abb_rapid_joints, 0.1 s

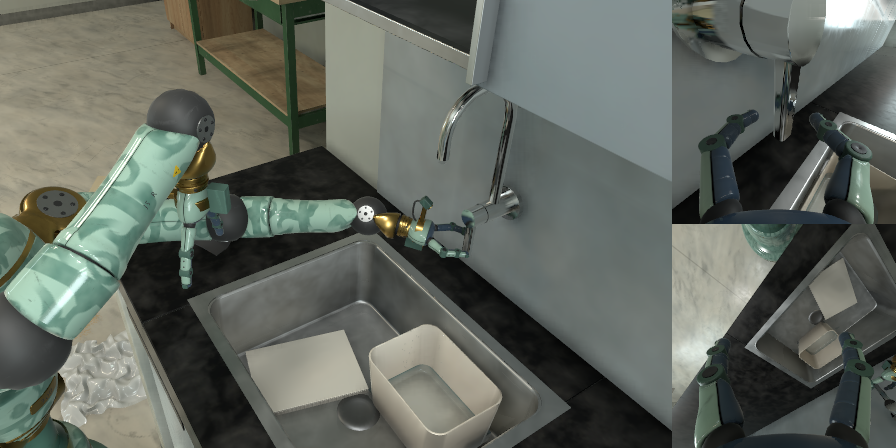R joints 127 2 -74 68 115 -115 -14, 354 59 466, 0 0 -100, 0 100 0, 83, tips 0 -50 96, 0 49 97. L joints 72 42 -46 46 100 -16 48, 669 363 300, 99 -10 -10, -10 -99 0, 40, tips 0 26 96, 0 -25 96. Torso joints 334. Camera 628 -431 912, -18 78 -60, 97 22 0
T_ROB_R: MoveAbsJ [127.0,2.2,-74.3,68.2,115.4,-115.2,-13.9], vmax, fine, tool0;
T_ROB_R: g_MoveTo 83.2;
T_ROB_R: Set_thumb [0.0,-49.5,96.4];
T_ROB_R: Set_index [0.0,49.0,96.9];
T_ROB_L: MoveAbsJ [71.8,42.0,-45.7,45.8,100.3,-16.4,47.8], vmax, fine, tool0;
T_ROB_L: g_MoveTo 40.4;
T_ROB_L: Set_thumb [0.0,26.1,96.1];
T_ROB_L: Set_index [0.0,-25.2,96.5];
Set_torso [334.3];

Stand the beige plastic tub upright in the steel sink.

T_ROB_L: MoveAbsJ [72.2,43.3,-48.0,47.2,100.9,-15.5,49.4], vmax, fine, tool0;
T_ROB_L: g_MoveTo 40.5;
T_ROB_L: Set_index [0.0,-25.6,96.5];
